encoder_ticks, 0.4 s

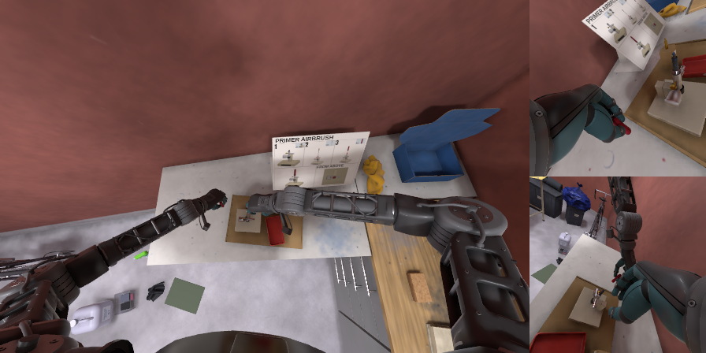R joints 64 30 -107 105 58 -32 3, 356 42 232, -1 0 -100, 12 99 0, 21, tips 15 29 124, 23 65 125, 6 65 125, -10 40 66. L joints 6 50 -53 96 20 -26 28, 399 227 100, 0 -1 -100, -88 48 -1, 5, tips 15 -37 124, 24 -58 125, 6 -57 125, -11 -43 56. Torso joints 732. Base. Head 6 69. Camera 216 6 970, 36 4 -93, 11 -99 0
2777,2384,830,3238,2702,1686,2077,21,15,29,124,23,65,125,6,65,125,-10,40,66,2117,2617,1443,3145,2276,1749,2362,5,15,-37,124,24,-58,125,6,-57,125,-11,-43,56,732,0,0,2048,2117,2830

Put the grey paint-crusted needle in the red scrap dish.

2745,2280,849,3166,2657,1663,2130,21,15,28,124,23,65,125,6,65,125,-10,40,66,2116,2611,1443,3132,2273,1755,2362,0,15,-49,120,22,-52,123,6,-52,122,-10,-43,56,732,0,0,2048,2117,2830
